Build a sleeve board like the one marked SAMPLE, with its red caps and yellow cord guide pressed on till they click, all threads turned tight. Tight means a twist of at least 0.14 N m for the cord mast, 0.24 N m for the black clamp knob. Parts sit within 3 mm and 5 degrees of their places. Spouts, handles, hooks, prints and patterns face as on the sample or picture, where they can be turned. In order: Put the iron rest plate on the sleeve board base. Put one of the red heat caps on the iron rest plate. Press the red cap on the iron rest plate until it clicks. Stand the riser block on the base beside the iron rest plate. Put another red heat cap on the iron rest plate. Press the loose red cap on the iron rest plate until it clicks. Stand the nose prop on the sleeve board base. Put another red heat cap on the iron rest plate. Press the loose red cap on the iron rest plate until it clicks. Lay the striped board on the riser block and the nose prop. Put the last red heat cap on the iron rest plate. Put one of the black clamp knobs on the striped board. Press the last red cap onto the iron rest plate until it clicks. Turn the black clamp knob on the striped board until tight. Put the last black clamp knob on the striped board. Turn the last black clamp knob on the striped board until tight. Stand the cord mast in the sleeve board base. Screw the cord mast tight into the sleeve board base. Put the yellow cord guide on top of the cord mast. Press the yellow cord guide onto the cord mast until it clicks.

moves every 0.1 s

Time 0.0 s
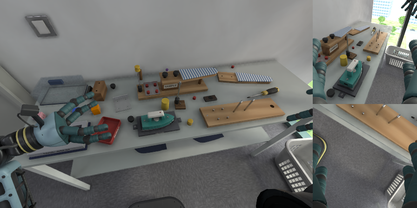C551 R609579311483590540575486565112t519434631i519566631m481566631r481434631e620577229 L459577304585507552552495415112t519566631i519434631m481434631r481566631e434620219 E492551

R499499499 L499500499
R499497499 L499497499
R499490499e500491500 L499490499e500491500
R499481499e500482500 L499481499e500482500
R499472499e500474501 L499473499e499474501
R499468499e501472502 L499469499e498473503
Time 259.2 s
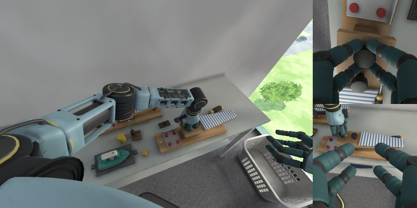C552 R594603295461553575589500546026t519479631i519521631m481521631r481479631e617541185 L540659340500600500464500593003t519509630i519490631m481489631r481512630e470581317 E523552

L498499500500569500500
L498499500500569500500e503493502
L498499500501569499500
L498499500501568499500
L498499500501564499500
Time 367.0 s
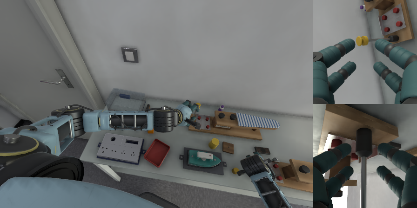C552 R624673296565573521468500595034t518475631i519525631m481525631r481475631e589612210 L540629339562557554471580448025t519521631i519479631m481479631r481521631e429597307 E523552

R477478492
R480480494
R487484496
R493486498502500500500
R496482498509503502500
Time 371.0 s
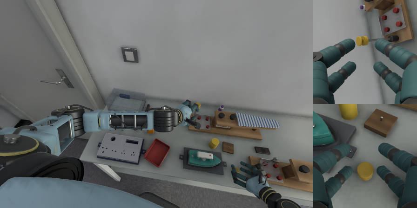C552 R599680293478558579596500527036t518474631i519526631m481525631r481474631e590606189 L540628340562557554471580448025t519521631i519479631m481479631r481521631e429597307 E523552

R498512502t500505500i500496500m500496500r500504500
R499507500
R499504499r500504500
Rt500505500i500496500m500496500r500504500
Rt500505500i500496500r500504500
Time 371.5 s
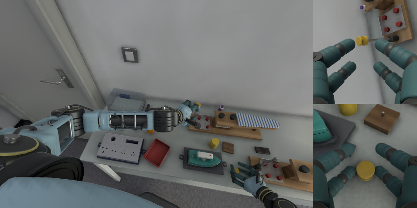C552 R599684294478558579596500527025t518480631i519521631m481521630r481479631e588608192 L540628340562557554471580448025t519521631i519479631m481479631r481521631e429597307 E523552

Ri500496500m500496500r500504500
Rt500505500i500496500r500504500
Rt500505500i500496500m500496500r500504500
Ri500496500m500501500r500499500
Rt500505500i500496500r500499500
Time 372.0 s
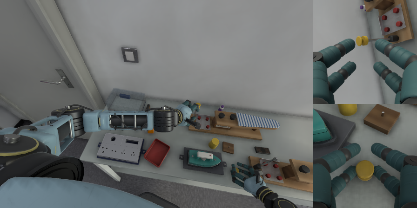C552 R599684294478558579596500527012t518487631i519515631m481519631r481481631e588608192 L540628340562557554471580448025t519521631i519479631m481479631r481521631e429597307 E523552

Rt500505500i500496500m500501500
Rt500505500i500496500
Rt500505500i500496500
Rt500505500i500496500
R500497500i500496500
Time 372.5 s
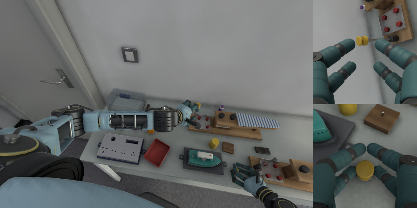C552 R599684294478558579596500527000t518495631i519510631m481520631r481481631e588608192 L540628340562557554471580448025t519521631i519479631m481479631r481521631e429597307 E523552

R499494500t500501500i500499500m500498500r500502500
R500487500t500504498i500494498m500492498r500508498
R500480500500501500500t500501500i500495500m500496500r500505500
R503467500500502500500i500496500m500501500r500499500
R505455500500503500500i500496500
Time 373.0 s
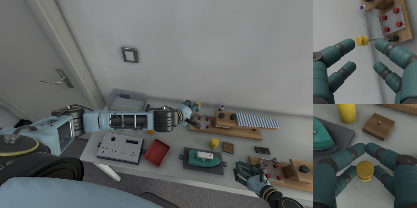C552 R600675294479558579597500526000t518495632i519508632m481518631r481482631e592605188 L540628340562557554471580448025t519521631i519479631m481479631r481521631e429597307 E523552

R509444502500504500500t500503499i500497498m500496499r500504499e539458485
R512437503500506500500t500504498i500496498m500494499r500506499
R517435504500508500500i500495498
R521434505501510500500t500504498i500495498r500506499e530451492
R527438507501513501500e509475488
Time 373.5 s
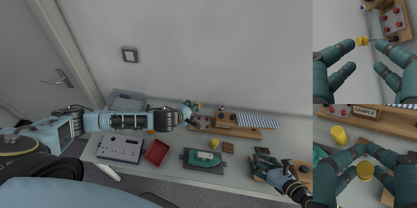C552 R606652295487559580599500517000t518496631i519508631m481517631r481483631e610583184 L540629340562557554471580448025t519521631i519479631m481479631r481521631e429597307 E523552

R534444508501517500500r500505498e492499486
R540459507501519500500m500495498e484516490
R542475506500520499500e482525497
R535491504500517500500e484526503
R524500503500512500500
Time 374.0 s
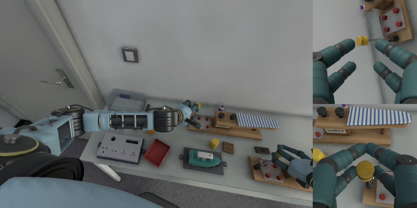C552 R624636299508558581599501489000t518496631i519508631m481517631r481483631e605587180 L540628340562557554471580448025t519521631i519479631m481479631r481521631e429597307 E523552

R512504501t500503499i500496498
hold
R500501499500501499500
hold
hold
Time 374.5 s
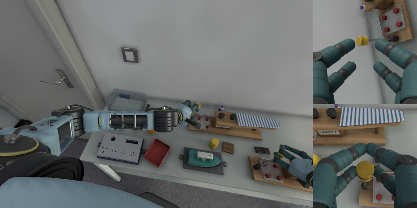C552 R626637299511558581599500486000t518496631i519508631m481517631r481483631e603590181 L540628340562557554471580448025t519521631i519479631m481479631r481521631e429597307 E523552

R498501497
R498504495t500502499
R498507494
R498508496i500496498
R498508498
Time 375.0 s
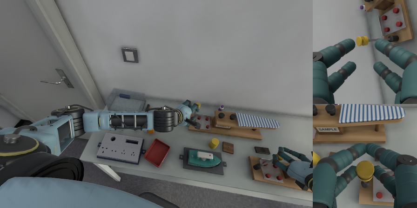C552 R626639297511558580599500486000t518495631i519508631m481517631r481483631e603590180 L540628340562557554471580448025t519521631i519479631m481479631r481521631e429597307 E523552

R499507499t500502498
R499504499
R499502499
Rt500497500i500502499m500498499r500502499
R499500500t500487501i500511500m500503500r500497500
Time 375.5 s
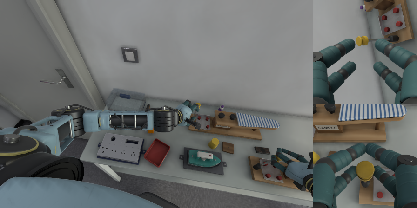C552 R626641297511558581599500486000t518494630i519509630m481518631r481483631e602591180 L540629340562557554471580448025t519521631i519479631m481479631r481521631e429597307 E523552

Rt500481501i500516501m500506501r500493501
R499499500i500515501m500506501
R499496499m500506501r500494501
R499491499i500504500m500503500r500497500
R499487498m500501500
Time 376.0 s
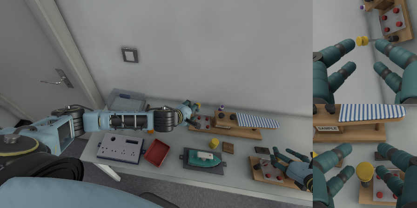C552 R625640297511558580599500486032t518476631i519524631m481524631r481476632e602590180 L540629340562557554471580448025t519521631i519479631m481479631r481521631e429597307 E523552

R499485499
R499488499t500501500i500499500
R499492500t500506500i500495500m500494500r500506500
hold
R499499499t500506500i500495500
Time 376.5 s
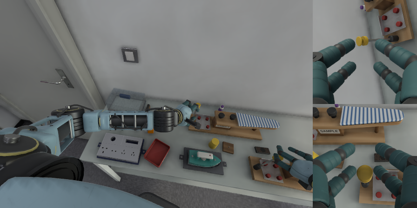C552 R626636297511558580599500486024t518481631i519521631m481520631r481480631e603589179 L540629340562557554471580448025t519521631i519479631m481479631r481521631e429597307 E523552

Rt500506500i500495500m500494500r500506500
Rt500506500i500495500m500494500r500506500
Rt500506500i500495500m500494500r500506500
Rt500506500i500495500m500494500r500506500
Rt500506500i500495500m500494500r500506500
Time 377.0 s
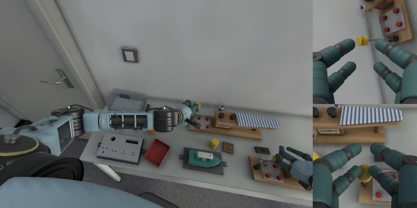C552 R626636297511558580599500486009t518489632i519514631m481512631r481488631e603589179 L540629340562557554471580448025t519521631i519479631m481479631r481521631e429597307 E523552

Rt500506500i500495500m500494500r500506500
Rt500506500i500495500m500494500r500506500
Ri500495500m500494500r500506500
R499503499i500495500
R499506499t500502499i500498499m500498499r500504498
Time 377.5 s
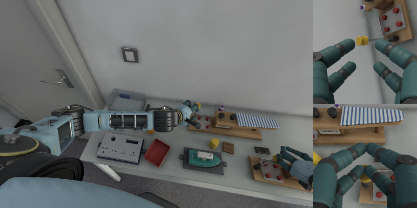C552 R626636297511558581599500486000t518495632i519509632m481506632r481492633e603589179 L540628340562557554471580448025t519521631i519479631m481479631r481521631e429597307 E523552

R499508499t500504498i500495498m500495498r500507497
R500511499t500503498i500496498
R500513499t500504499i500494498m500494498r500508497
R500514498t500504498m500493497
Rr500508497
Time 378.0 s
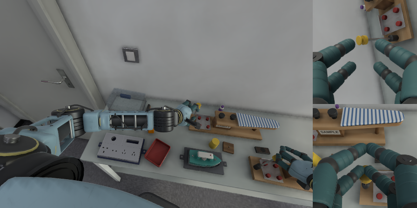C552 R627636298512557582599500486000t518496631i519508631m481506631r481492632e604590180 L540628340562557554471581448025t519521631i519479631m481479631r481521631e431597308 E523552

Rt500503498i500495498m500494498
Ri500494498r500508497
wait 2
R501511499i500495498m500493498
R501506499
R501498498
R499488497t500503499
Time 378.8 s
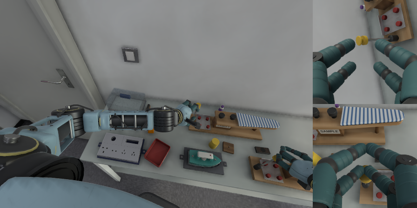C552 R626636297512558581599500486000t518496631i519508631m481505632r481492632e603590180 L540628340562557554471580448025t519521631i519479631m481479631r481521631e430597308 E523552

R493475491
R485464482t500502499i500496498
R472465468t500496500i500502499m500501499r500501499
R463471458t500484501i500513500m500514500r500488500e467487459
R462482456t500478500i500520500m500522499r500480499e458490459
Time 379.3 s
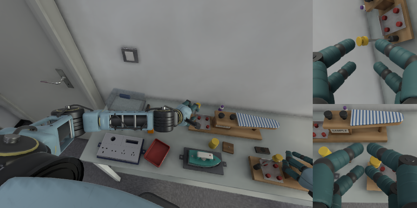C552 R616623286512558580599500486010t518487632i519513631m481511632r481489632e596586169 L540628340562557554471580448025t519521631i519479631m481479631r481521631e429597307 E523552

R466490461t500480499i500519500m500521499r500480499e453496465
R476497472t500488499i500512500m500514499e459502477
R484499482t500495500e470504486
R492500491t500499500r500498500
R496500496
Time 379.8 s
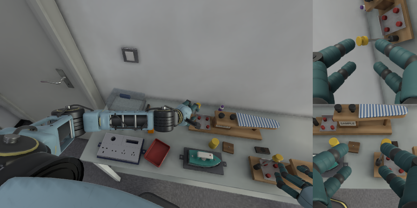C552 R609622276512558580599500485041t518471631i519528631m481528631r481472631e581585159 L540628340562557554471580448025t519521631i519479631m481479631r481521631e429597307 E523552

Rt500501500
hold
hold
hold
R499500499
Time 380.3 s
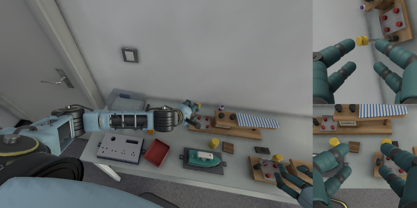C552 R608622276512558580599500486040t518472631i519528631m481528631r481472631e580585158 L540628340562557554471580448025t519521631i519479631m481479631r481521631e429597307 E523552

hold
hold
hold
hold
hold
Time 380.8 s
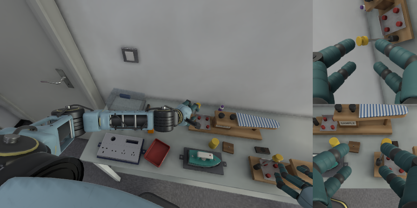C552 R608622276512558580599500486040t518472631i519528631m481528631r481472631e580585158 L540628340562557554471580448025t519521631i519479631m481479631r481521631e429597307 E523552

done
